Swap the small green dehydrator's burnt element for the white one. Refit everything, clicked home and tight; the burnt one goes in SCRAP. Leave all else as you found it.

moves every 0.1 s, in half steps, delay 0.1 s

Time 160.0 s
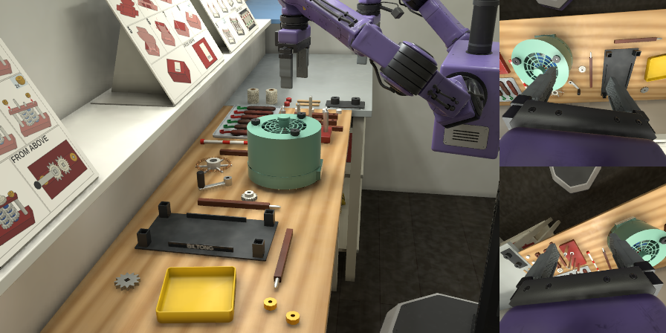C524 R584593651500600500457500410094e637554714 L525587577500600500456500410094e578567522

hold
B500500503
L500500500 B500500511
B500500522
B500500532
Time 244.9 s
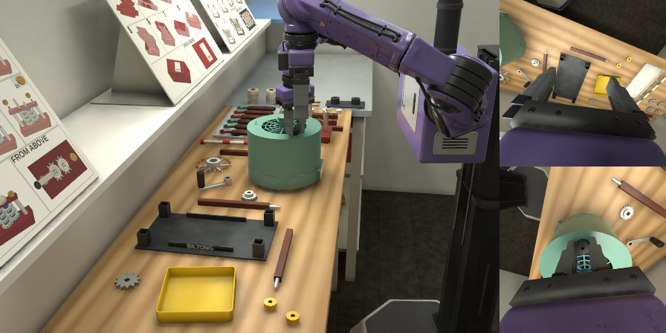C524 R527630600500600501420500441026e561571676 L523588522500600500493500400094e594567491

R501496498498370499500
R500496500498396499500
R500498500500442500500
hold
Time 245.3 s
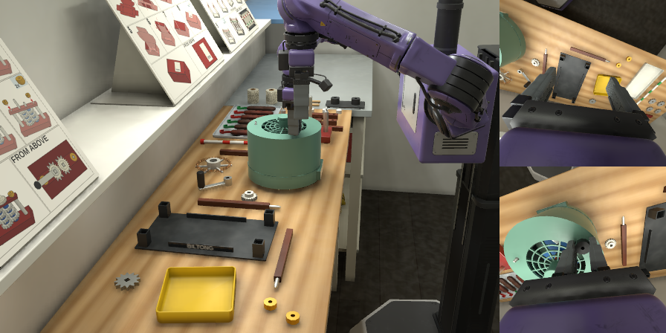C524 R527629600500600500482500402026e561570676 L524587522500600500493500400094e594567491

hold
hold
R508476494500508500500
R522460486500516500500
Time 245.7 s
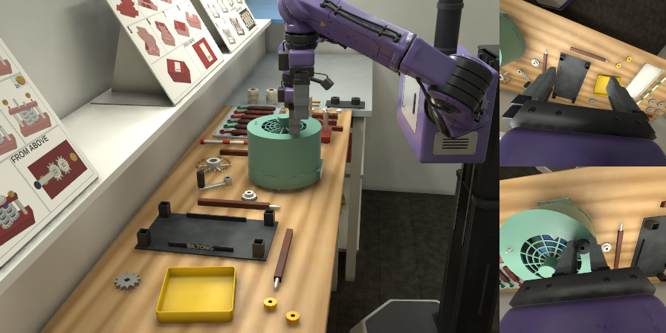C524 R527629600500600500486500401026e562570676 L524588522500600500493500400094e594567491

R551478469498526499500
R574516458500534500500
R580556458500538500500
R571580468500536500500
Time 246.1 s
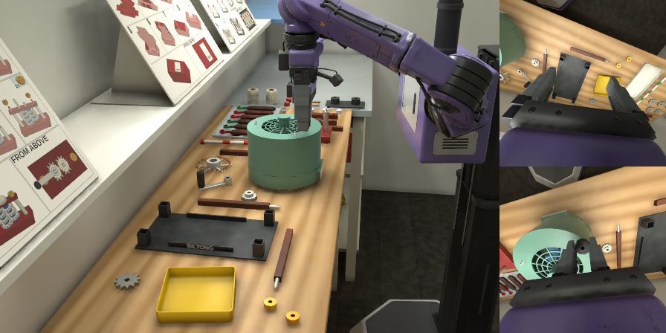C524 R537628594499600501468500405026e562569673 L524587522500600500493500400094e594567491

R559598483498534499500
R552604491498532499500
R543610498498532499500
R536610500498532499500
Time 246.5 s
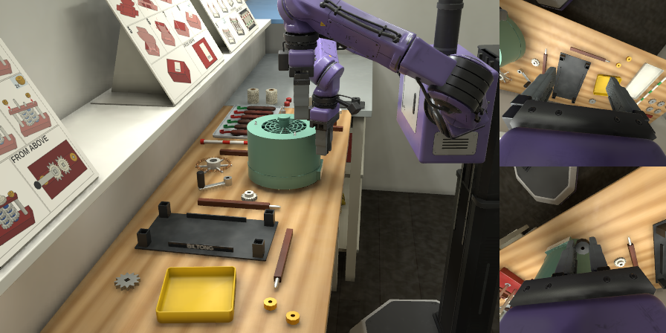C524 R548646590500600500447500415026e558578672 L523588522500600500493500400094e594567491

R523606502500528500500
R512596502500520500500
R506578502500512500500
R502556501
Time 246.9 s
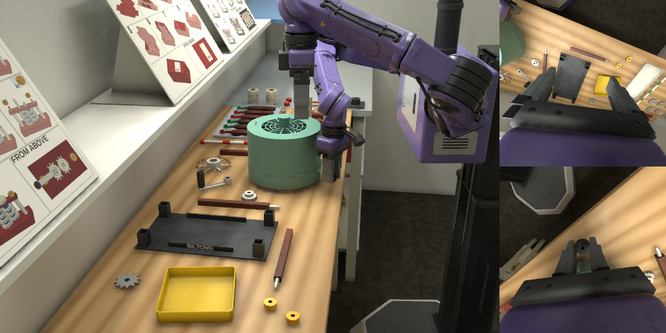C524 R552666591500600501434501425026e556588671 L523588522500600500493500400094e594567491

R502528501
R500510500
hold
hold
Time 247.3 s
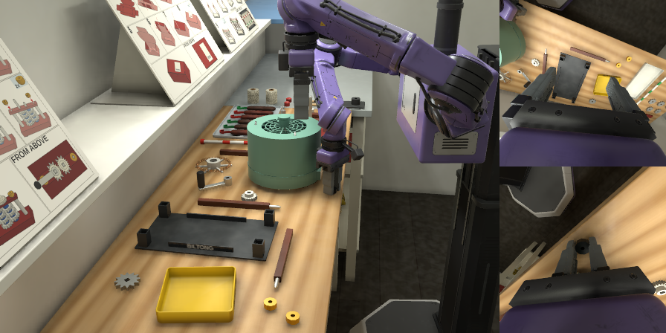C524 R552672591500600500433500426026e555590670 L524588522500600500493500400094e594567491

R499500502500500500514
hold
hold
hold
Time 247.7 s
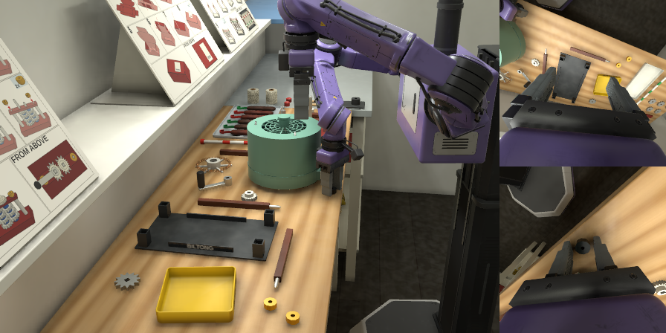C524 R552672591500600500433500426040e555590670 L524588522500600500493500400094e594567491

R500494500
R501472498500508500500
R501442498500518500500
R497412497500536500503
R495394496500552500500
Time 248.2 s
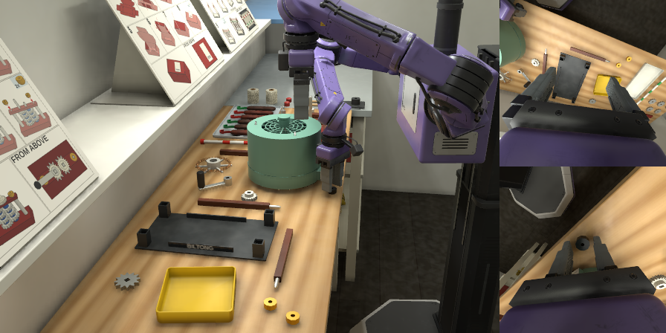C524 R552665590500600500428500431040e556586671 L523588522500600500493500400094e594567491

R488386498500562500500
R485384501500566500500
R476386508500568500500
R468392518500568500503
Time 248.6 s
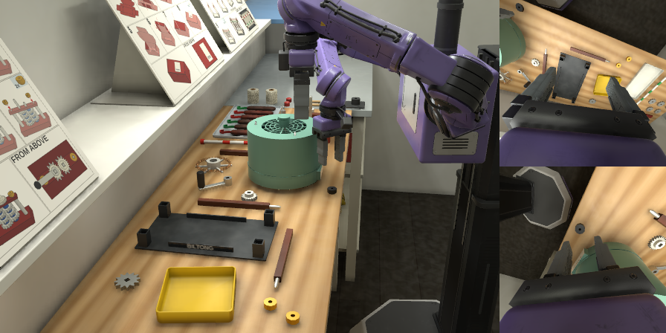C524 R550643590500600500406500466043e559576673 L524588522500600500493500400094e594567491

R455406537500570500500
R442420556500572500500
R431440571501572498500
R425456580501568498503
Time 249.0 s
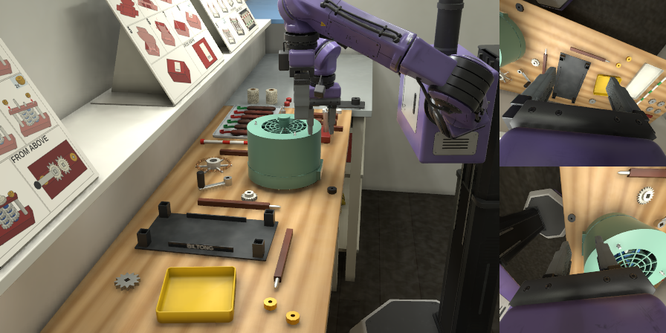C524 R540625598500600500401500513046e562569681 L524588522500600500493500400094e594567491

R422474583502566501500
R422484583502564501500
R432496574502556501500
R447506562500546500500
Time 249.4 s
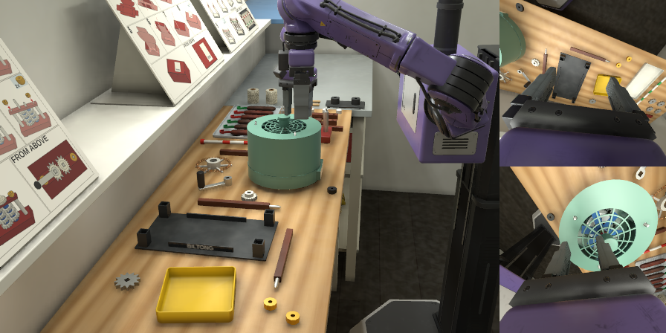C524 R526620614500600500416500554049e564569689 L524588522500600500493500400094e594567491

R468508537502528501500
hold
hold
hold
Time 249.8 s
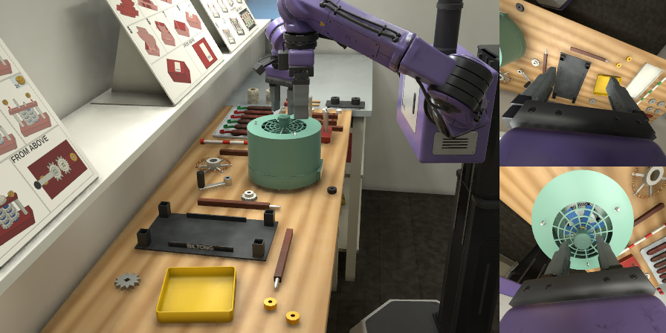C524 R520621620500600500426500567049e564570691 L523588522500600500493500400094e594567491

hold
R500518500
R499534502
R500546500498500499500
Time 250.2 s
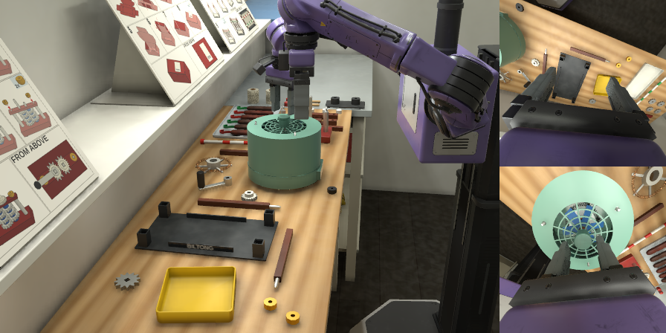C524 R520623620500600501426500567049e564571691 L524587522500600500493500400094e594567491

R500544500
R500532500
hold
hold
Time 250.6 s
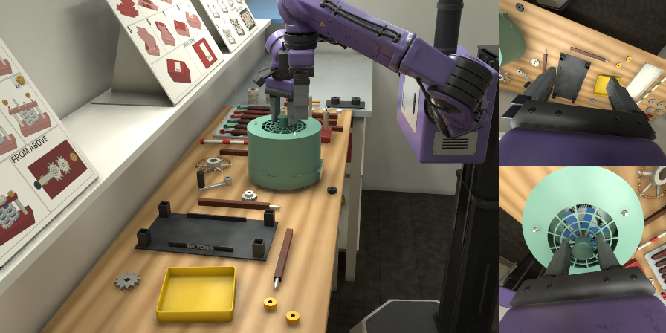C524 R520630620500600500426500567049e563574692 L523588522500600500493500400094e594567491

R502500501
R502500501500500500460
R500500500500500500460
R500500500500500500460
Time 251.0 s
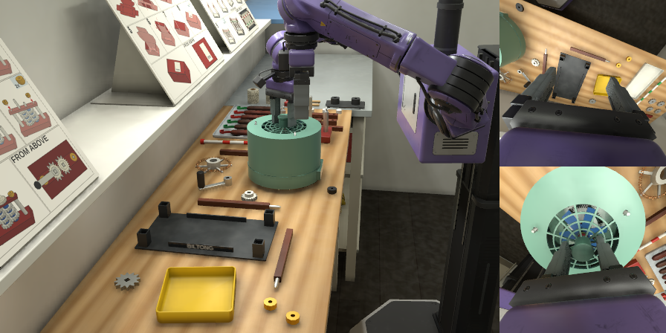C524 R520630620500600500426500567035e563574692 L524588522500600500493500400094e594567491

R500500500500500500490
R500492500500500500490
R500482500500500500490
R500464500
R502450501
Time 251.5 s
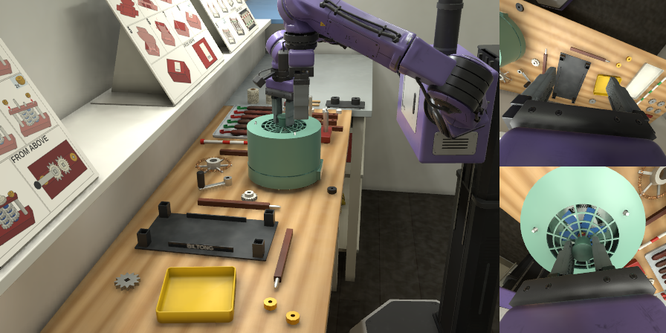C524 R520629620501600500426500567035e563573692 L523588522500600500493500400094e594567491

R502430501
R500414500
R500400500
R501396498
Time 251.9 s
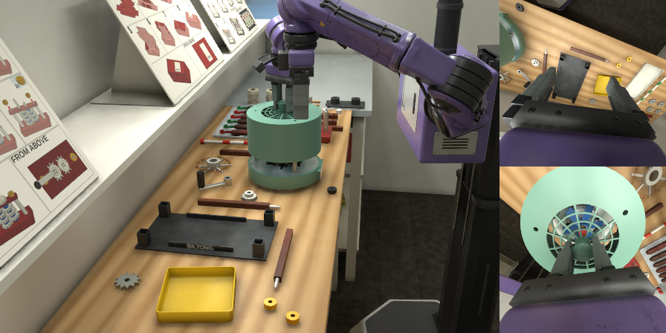C524 R520615620501600500426501567035e566566690 L523588522500600500493500400094e594567491

R503402499
R503418499
R500442500
R500470500
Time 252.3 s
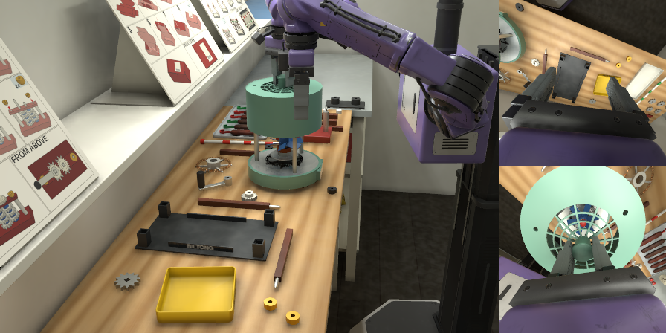C524 R520598620501600500426500567035e570559685 L524588522500600500493500400094e594567491

hold
hold
hold
R502498524 L501510526500518500496
